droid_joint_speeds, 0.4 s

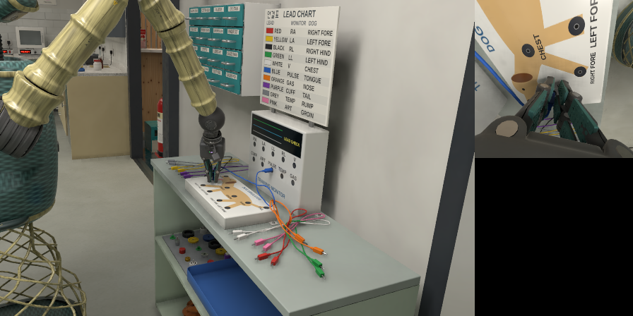R joints 146 9 2 118 26 -20 -85, 688 -194 827, 18 27 -94, -84 55 0, 11. Torso joints 496. Base. Camera 55 -1498 1328, 47 84 -29, 88 -48 4

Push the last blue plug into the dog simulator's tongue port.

[0.00, 0.00, 0.00, 0.00, 0.00, 0.00, 0.00, 0.76, 0.000, 0.000, 0.000, 0.000]
